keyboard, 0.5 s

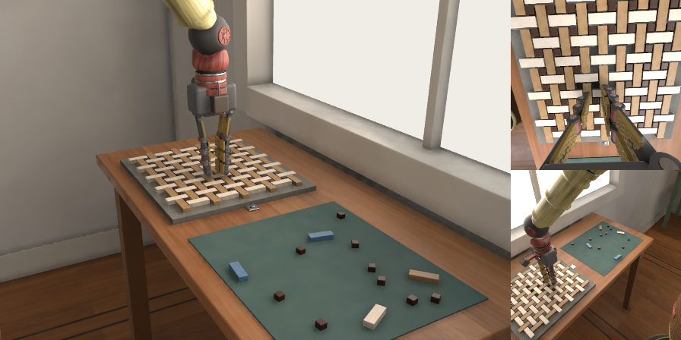R -90 424 1076, 1 100 0, 88 0 48, 21. Camera 469, 0 38 93, 100 0 0

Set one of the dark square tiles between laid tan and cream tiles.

> d73 r18 s47
